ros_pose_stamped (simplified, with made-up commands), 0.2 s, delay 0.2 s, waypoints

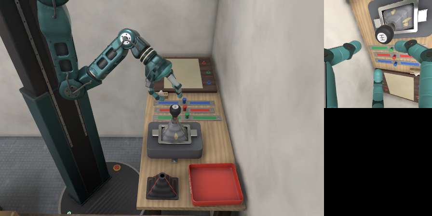R 345 198 283, 34 25 -91, -94 18 -30, 65, tips 0 -41 153, 35 20 153, -35 20 153. Base. Camera 777 -416 883, -46 59 -67, 80 61 -1
pose: {position: {x: 0.3447, y: 0.1982, z: 0.2829}, orientation: {x: -0.639, y: 0.738, z: -0.016, w: 0.216}}
gripper: {position: 0.0650}
thumb: {thumb_x: 0.0000, thumb_y: -0.0410, thumb_z: 0.1528}
index: {index_x: 0.0352, index_y: 0.0203, index_z: 0.1526}
middle: {middle_x: -0.0352, middle_y: 0.0203, middle_z: 0.1526}
base: {forward: 0.0000, left: 0.0000, turn_left: 0.000}

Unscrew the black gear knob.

pose: {position: {x: 0.3439, y: 0.1979, z: 0.2830}, orientation: {x: -0.638, y: 0.739, z: -0.015, w: 0.216}}
gripper: {position: 0.0655}
thumb: {thumb_x: 0.0000, thumb_y: -0.0410, thumb_z: 0.1529}
index: {index_x: 0.0364, index_y: 0.0209, index_z: 0.1529}
middle: {middle_x: -0.0364, middle_y: 0.0209, middle_z: 0.1529}
base: {forward: 0.0061, left: 0.0000, turn_left: -0.002}
